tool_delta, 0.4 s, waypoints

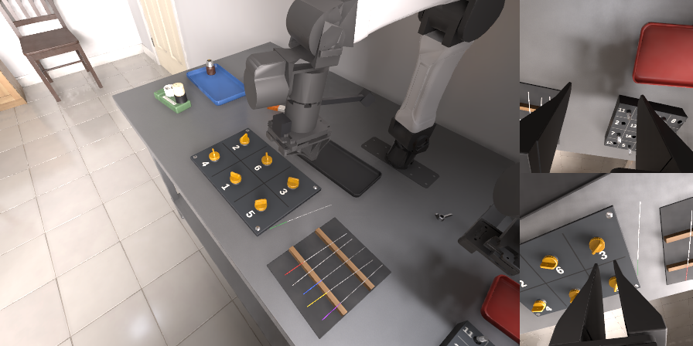R 104 367 374, -3 100 -3, 48 -1 -88, 17. L 371 380 156, -5 100 3, 58 5 -81, 75. Camera 496, -1 75 66, 100 1 0

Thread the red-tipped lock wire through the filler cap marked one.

R458545558
